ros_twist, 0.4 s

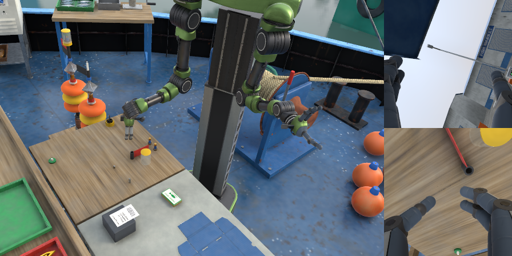R 351 -389 942, 4 -6 -100, 78 63 0, 36, tips 0 -27 145, 12 26 147, -12 25 147. L 403 524 1431, 59 55 58, 43 40 -81, 126, tips 0 75 145, 12 -74 147, -12 -74 147. Base. Camera 1537 447 2178, -73 -28 -63, -43 90 10

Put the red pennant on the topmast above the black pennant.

right_twist: {linear: {x: 0.034, y: 0.062, z: -0.065}, angular: {x: 0.11, y: 0.08, z: -0.13}}
right_gripper: {position: 0.036}
right_thumb: {thumb_x: 0.000, thumb_y: 0.000, thumb_z: 0.000}
right_index: {index_x: 0.000, index_y: 0.000, index_z: 0.000}
right_middle: {middle_x: 0.000, middle_y: 0.000, middle_z: 0.000}
left_twist: {linear: {x: 0.001, y: 0.001, z: 0.000}, angular: {x: 0.00, y: 0.00, z: 0.00}}
left_gripper: {position: 0.126}
left_thumb: {thumb_x: 0.000, thumb_y: 0.000, thumb_z: 0.000}
left_index: {index_x: 0.000, index_y: 0.000, index_z: 0.000}
left_middle: {middle_x: 0.000, middle_y: 0.000, middle_z: 0.000}
cmd_vel: {linear: {x: 0.000, y: 0.000}, angular: {z: 0.000}}
